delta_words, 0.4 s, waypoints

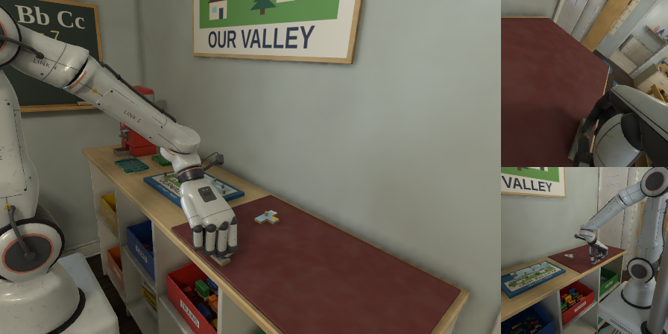R -63 464 646, 0 100 0, 65 0 -76, 0, tips 24 51 154, 26 81 156, 9 61 103, -14 57 92, -30 56 83. Base. Camera 479, 2 33 94, 100 -5 0

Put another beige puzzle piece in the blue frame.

R up 6 near 1t501506498i501495498m500499493r500500494l501501494 B500500500
